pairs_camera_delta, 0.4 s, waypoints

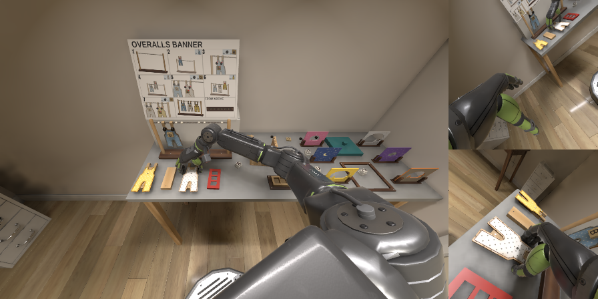R -149 97 676, 1 72 69, -100 4 -3, 64, tips 15 7 125, 21 87 126, 4 86 125, -12 87 122, -27 88 109. L -570 270 185, 0 71 70, -11 70 -71, 96, tips 15 12 123, 21 -106 124, 4 -106 125, -13 -107 122, -28 -104 102. Base. Head -30 44. Camera 563, 0 -72 -69

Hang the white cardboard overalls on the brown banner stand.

R: position x=+0 y=+1 z=+1 rotation rx=+0.4 ry=-0.3 rz=+0.5 grip=-13 thumb thumb_x=+0 thumb_y=+8 thumb_z=+0 index index_x=+0 index_y=-8 index_z=+0 middle middle_x=+0 middle_y=-9 middle_z=+0 ring ring_x=+0 ring_y=-8 ring_z=+0 little little_x=+0 little_y=-10 little_z=+0 | L: position x=+0 y=+0 z=+0 | base forward=+0 left=+0 turn_left=+0.0
